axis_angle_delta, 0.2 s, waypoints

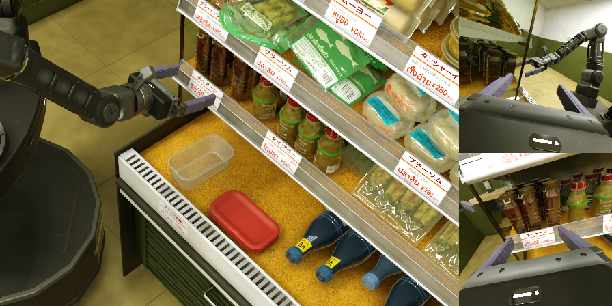R 534 -22 269, 66 67 -34, 71 -71 0, 110. L 439 219 335, 11 -99 -11, -99 -11 5, 110. Camera 568 -1169 1392, 4 65 -76, 100 3 8

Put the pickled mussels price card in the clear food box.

right position: 1.0 1.0 -0.7
left position: 0.0 0.0 0.0; rotation: 0.64 -0.77 0.01 0.1
